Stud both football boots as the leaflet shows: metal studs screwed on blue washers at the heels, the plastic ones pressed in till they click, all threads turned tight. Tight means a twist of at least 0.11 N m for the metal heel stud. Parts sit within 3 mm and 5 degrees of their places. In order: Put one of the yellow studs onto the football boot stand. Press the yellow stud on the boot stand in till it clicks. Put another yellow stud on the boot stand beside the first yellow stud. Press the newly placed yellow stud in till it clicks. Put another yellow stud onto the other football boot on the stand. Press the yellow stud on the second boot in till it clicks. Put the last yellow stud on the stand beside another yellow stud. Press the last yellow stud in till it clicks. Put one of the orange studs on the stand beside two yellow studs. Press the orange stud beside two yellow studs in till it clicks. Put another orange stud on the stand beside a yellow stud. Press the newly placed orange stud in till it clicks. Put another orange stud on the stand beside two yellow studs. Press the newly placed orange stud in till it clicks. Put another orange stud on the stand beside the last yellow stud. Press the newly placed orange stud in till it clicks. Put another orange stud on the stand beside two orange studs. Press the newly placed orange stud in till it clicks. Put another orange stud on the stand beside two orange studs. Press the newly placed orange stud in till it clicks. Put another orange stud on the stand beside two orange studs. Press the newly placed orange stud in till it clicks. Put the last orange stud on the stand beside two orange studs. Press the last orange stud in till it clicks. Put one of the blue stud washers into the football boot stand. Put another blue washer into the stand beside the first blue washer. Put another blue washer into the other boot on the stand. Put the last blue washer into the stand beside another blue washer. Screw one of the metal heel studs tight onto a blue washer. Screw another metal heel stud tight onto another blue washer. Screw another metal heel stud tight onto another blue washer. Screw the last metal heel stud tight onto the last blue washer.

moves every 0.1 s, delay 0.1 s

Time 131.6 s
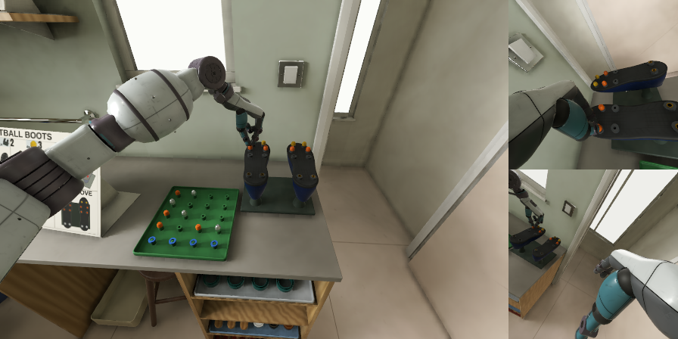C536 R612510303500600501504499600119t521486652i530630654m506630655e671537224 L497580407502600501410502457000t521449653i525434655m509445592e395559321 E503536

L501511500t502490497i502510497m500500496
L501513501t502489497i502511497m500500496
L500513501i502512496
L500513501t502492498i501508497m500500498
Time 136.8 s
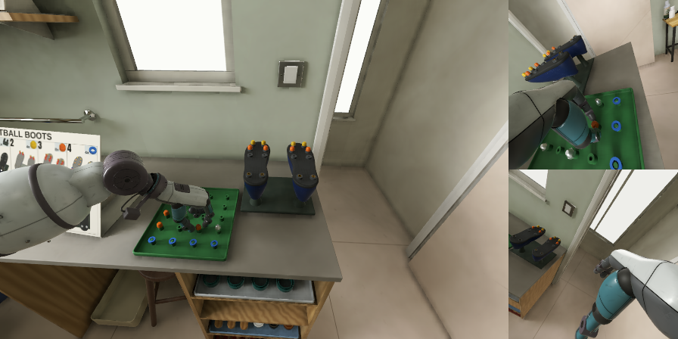C536 R612510303500600501504499600119t521486652i530630654m506630655e671537224 L458619346502600501410502457008t522462653i523421654m509446593e343569268 E503536

Lt499496500i500503500
Lt500501500i500503500
Li500503501
L500500500t500499500i500499500
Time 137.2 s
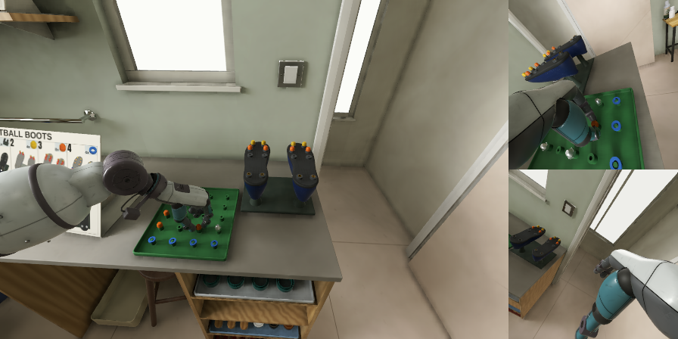C536 R612510303500600501504499600119t521486652i530630654m506630655e671537224 L458619346502600501410502457004t521459653i524425655m509446593e343569268 E503536

Lt501492498i501505498m500500498
Lt501486496i502510496m500501496
Lt502483495i503515495
Li502514495m500500496
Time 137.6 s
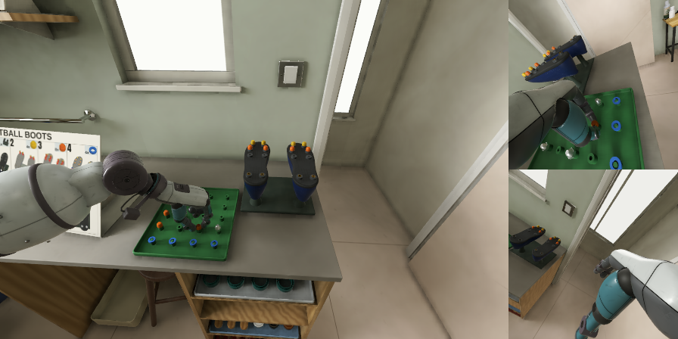C536 R612510303500600501504499600119t521486652i530630654m506630655e671537224 L458619346502600501410502457000t521457653i524426654m509446591e343569268 E503536

Lt502486496m500500496
Lm500500496
Lm500500496
Lm500500496
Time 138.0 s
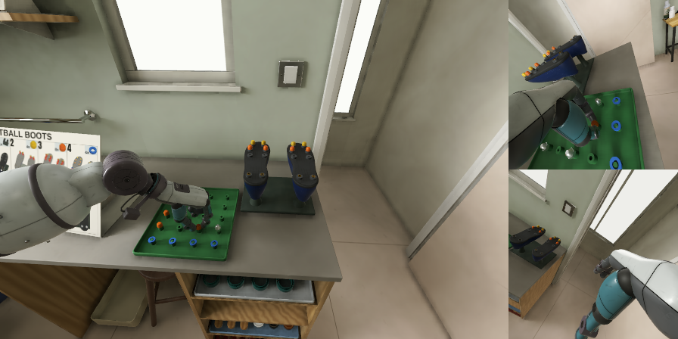C536 R612510303500600501504499600119t521486652i530630654m506630655e671537224 L458619346502600501410502457000t521457653i524427654m509446586e343569268 E503536

hold
Li502513496m500500496
L500498500
L500494500
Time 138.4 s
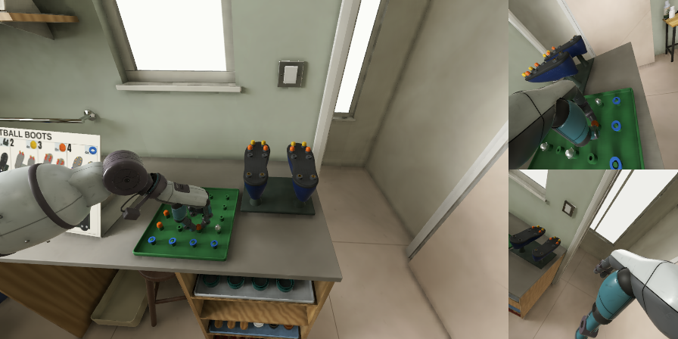C536 R612510303500600501504499600119t521486652i530630654m506630655e671537224 L458619346502600501410502457000t521457653i524426654m509446581e343569268 E503536

L500489500m500498498
L501483500
L503475502
L507464504
